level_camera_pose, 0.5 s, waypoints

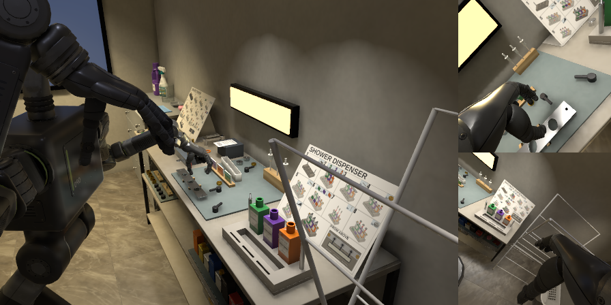R -160 187 483, 0 100 0, 90 0 43, 96, tips 15 -12 123, 21 106 124, 4 106 125, -13 107 122, -28 104 102. L -142 622 1336, 1 100 0, -98 1 -18, 53, tips 15 -13 124, 24 -81 125, 6 -81 126, -10 -40 66, -22 -39 59. Base. Camera 736, -1 37 93, 100 2 0
R460547371500600500590500543096t500500500i500500500m500500500r500500500l500500500 L464655584501600500402501482053t500500500i500500500m500500500r500500500l500500500 B500500500

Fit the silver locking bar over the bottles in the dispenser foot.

L451668604500600500410501457056t500501500i500499500m500499500l500500499
